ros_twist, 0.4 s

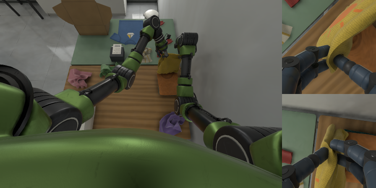R 683 -190 219, 13 -23 -96, -93 -37 -4, 1, tips 0 -7 144, 12 10 146, -12 13 146. L 657 -60 218, 12 -19 -97, -64 -76 7, 2, tips 0 14 144, 12 -5 147, -12 -5 147. Base. Camera 91 8 871, 35 5 -93, 15 -99 0

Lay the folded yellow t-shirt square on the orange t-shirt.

right_twist: {linear: {x: -0.061, y: -0.010, z: -0.052}, angular: {x: 0.00, y: -0.01, z: 0.00}}
right_gripper: {position: 0.000}
right_thumb: {thumb_x: 0.000, thumb_y: 0.000, thumb_z: 0.000}
right_index: {index_x: 0.000, index_y: 0.000, index_z: 0.000}
right_middle: {middle_x: 0.000, middle_y: 0.000, middle_z: 0.000}
left_twist: {linear: {x: -0.061, y: -0.010, z: -0.051}, angular: {x: 0.01, y: 0.01, z: -0.04}}
left_gripper: {position: 0.000}
left_thumb: {thumb_x: 0.000, thumb_y: 0.000, thumb_z: 0.000}
left_index: {index_x: 0.000, index_y: 0.000, index_z: 0.000}
left_middle: {middle_x: 0.000, middle_y: 0.000, middle_z: 0.000}
cmd_vel: {linear: {x: 0.000, y: 0.000}, angular: {z: 0.000}}
